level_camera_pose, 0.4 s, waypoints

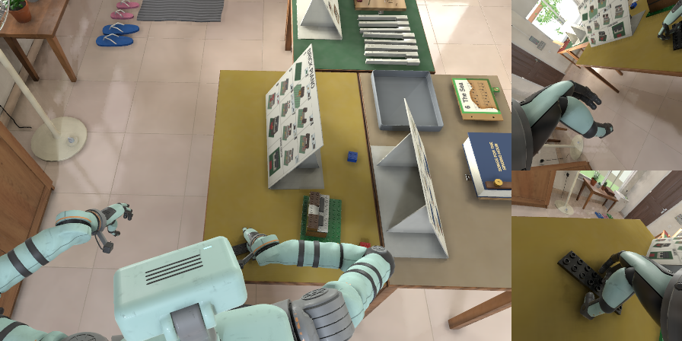R -20 1236 459, -7 99 -8, -30 6 95, 27, tips 13 12 91, 13 66 90, 5 37 62. L -370 1055 458, 0 100 0, -40 0 -92, 39, tips 12 -13 104, 18 -65 105, 3 -65 105. Base. Camera 2014, 0 86 52, 100 0 0
R495809365493599492470506595027t500500500i500500500m500500500 L407764365500600500460500408039t500500500i500500500m500500500 B500500500

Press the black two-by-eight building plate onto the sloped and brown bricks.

R495809365493599492470506595020t501505500i501496502 L408764365500600500460500408039i500499500m500499500
